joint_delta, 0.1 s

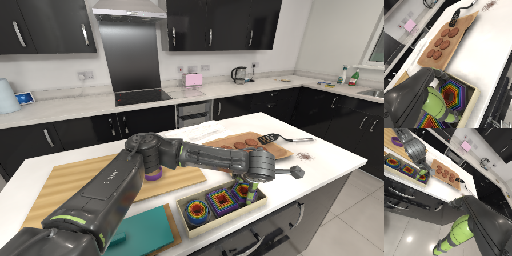R joints 84 55 -42 106 -87 96 -170, 449 -232 1197, 0 0 -100, 76 65 0, 96, tips 15 -12 123, 21 106 124, 4 106 125, -13 107 122, -28 104 102. L joints 88 25 -90 97 51 -93 96, 548 95 984, 0 1 -100, -91 -42 0, 79, tips 15 1 124, 24 -93 126, 7 -92 125, -10 -42 56, -22 -42 51. Torso joints 441. Base. Camera 102 46 1440, 76 46 -46, 52 -86 0

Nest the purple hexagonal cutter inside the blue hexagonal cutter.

R503498500498501502500500t500500500 L522499491500520501501500t500499500m500498500r500500500l500500500 T498 B500500500
